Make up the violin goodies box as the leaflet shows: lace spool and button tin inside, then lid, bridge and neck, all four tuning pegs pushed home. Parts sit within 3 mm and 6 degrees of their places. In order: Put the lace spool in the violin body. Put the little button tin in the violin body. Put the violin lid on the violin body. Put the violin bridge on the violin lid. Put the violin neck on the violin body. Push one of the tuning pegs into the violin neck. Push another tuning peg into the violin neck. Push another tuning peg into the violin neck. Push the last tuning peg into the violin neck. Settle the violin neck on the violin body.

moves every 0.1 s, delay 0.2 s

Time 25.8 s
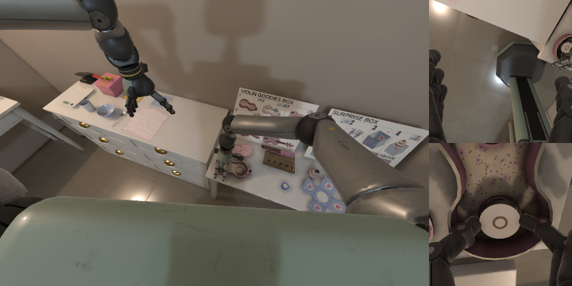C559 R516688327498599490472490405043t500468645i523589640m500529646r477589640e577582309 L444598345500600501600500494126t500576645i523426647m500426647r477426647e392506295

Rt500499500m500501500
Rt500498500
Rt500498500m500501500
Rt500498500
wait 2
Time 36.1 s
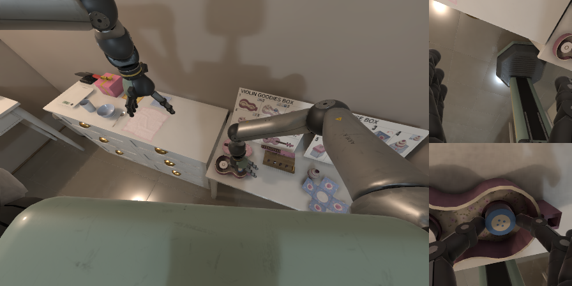C559 R539688320520598494594479471034t500473644i523588640m500525646r477587641e581573312 L444598345500600501600500494126t500576645i523426647m500426647r477426647e392506295

Rt500497500
hold
Rt500499500m500502500
hold
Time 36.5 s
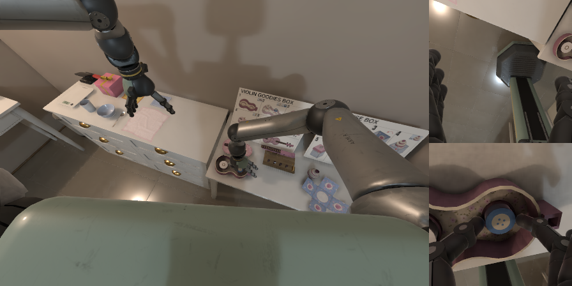C559 R539688320520598494594479471036t500472644i523587641m500526646r477587641e581573312 L444598345500600500600500494126t500576645i523426647m500426647r477426647e392506295

hold
R500491499
R500482499m500502500
R500478500i500506496r500506496
R500478500i500510493r500511493
R499479504500500501500i500510493r500512491
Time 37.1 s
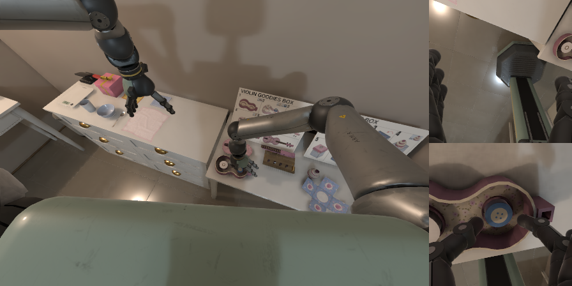C559 R539684320520598494594479471039t500471644i523588641m500527646r477587641e582571312 L444598345500600500600500494126t500576645i523426647m500426647r477426647e392506295

R497480512i500509493r500509493
R491486526501500503500i500506495
R486493541501500505500i500504496
R483500549502500506500r500504496
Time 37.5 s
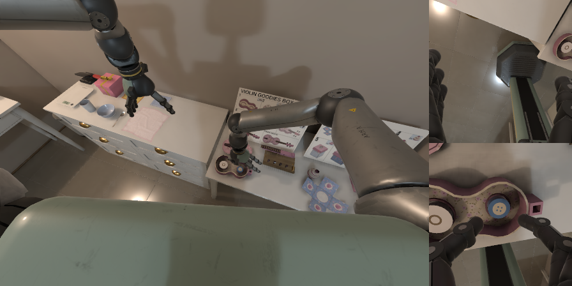C559 R537675324519598494594481471039t500471644i523599632m500528646r477598634e583565314 L444598345500600501600500494126t500576645i523426647m500426647r477426647e392506295

R481504553502500507500i500502498
R483506549502499507500i500502498r500504496
R486506542503499506500r500502498
R488505534503500504500
